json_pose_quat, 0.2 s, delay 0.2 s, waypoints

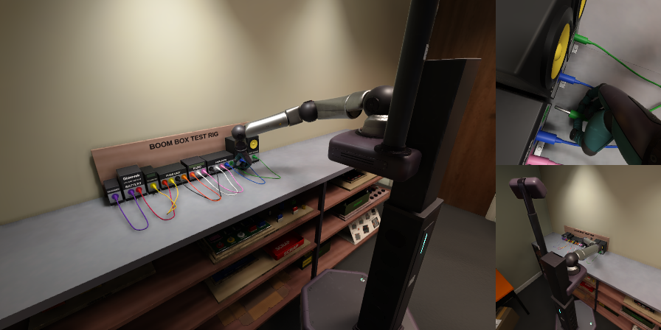R 659 219 16, 32 40 -86, -12 -88 -46, 1, tips 18 36 105, 19 58 108, 6 46 63, -10 44 55, -22 42 50. Base. Camera -317 828 515, 76 -53 -38, -58 -81 -3
{"arm": {"position": [0.659, 0.219, 0.016], "rotation": [0.225, -0.959, 0.098, -0.144], "gripper": 0.001, "thumb": [0.018, 0.036, 0.105], "index": [0.019, 0.058, 0.108], "middle": [0.006, 0.046, 0.063], "ring": [-0.010, 0.044, 0.055], "little": [-0.022, 0.042, 0.050]}, "base": [0.000, 0.000, 0.000]}

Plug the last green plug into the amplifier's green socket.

{"arm": {"position": [0.660, 0.222, 0.019], "gripper": 0.000, "thumb": [0.019, 0.049, 0.098], "index": [0.021, 0.043, 0.099], "middle": [0.006, 0.045, 0.062]}, "base": [0.000, -0.001, 0.000]}
